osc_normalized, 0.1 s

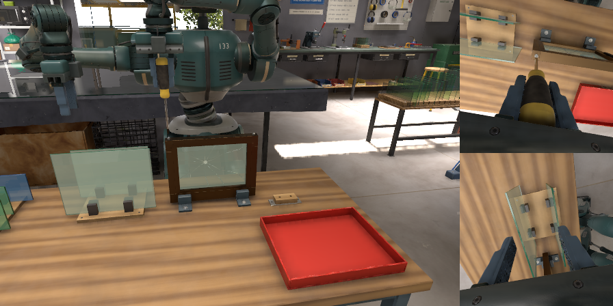R 373 -386 1072, 0 0 -100, -100 1 0, 57. L 393 -141 1133, -1 0 -100, 7 100 0, 29. Base. Camera 1179 -109 1279, -90 16 -41, 18 98 1

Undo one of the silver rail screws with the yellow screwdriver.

[0.000, 0.000, 0.000, 0.000, 0.000, 0.000, -0.03, 0.000, -0.002, 0.001, 0.003, -0.004, -0.355, 0.98, 0.000, 0.000, 0.000]
